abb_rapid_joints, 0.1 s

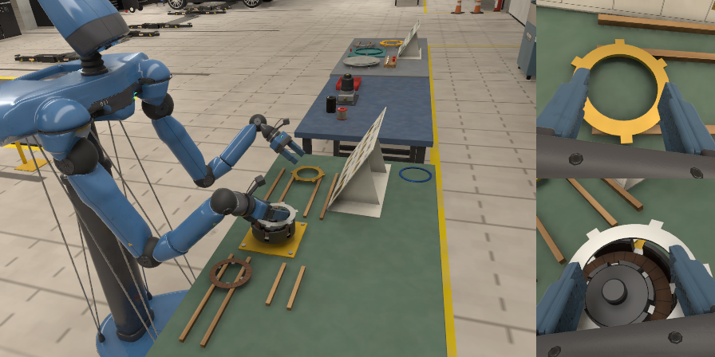R joints -11 18 116 39 -88 147, 570 23 122, 43 72 -54, 86 -52 0, 77. L joints 46 15 114 41 -91 141, 534 479 87, 80 -11 -59, -14 -99 0, 64. Torso joints 584. Base. Camera 918 -1006 848, -29 82 -49, 95 30 -6
T_ROB_R: MoveAbsJ [-11.2,17.5,115.8,38.5,-87.9,147.4], vmax, fine, tool0;
T_ROB_R: g_MoveTo 76.8;
T_ROB_L: MoveAbsJ [46.2,15.1,114.3,40.8,-90.8,141.1], vmax, fine, tool0;
T_ROB_L: g_MoveTo 64.3;
Set_torso [583.6];
Set_base [0.0,0.0,0.0];

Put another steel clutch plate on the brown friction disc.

T_ROB_R: MoveAbsJ [-12.7,15.3,115.5,39.3,-86.4,145.3], vmax, fine, tool0;
T_ROB_R: g_MoveTo 79.0;
T_ROB_L: MoveAbsJ [46.2,15.1,114.4,40.8,-90.7,141.1], vmax, fine, tool0;
Set_base [0.0,-0.1,0.0];
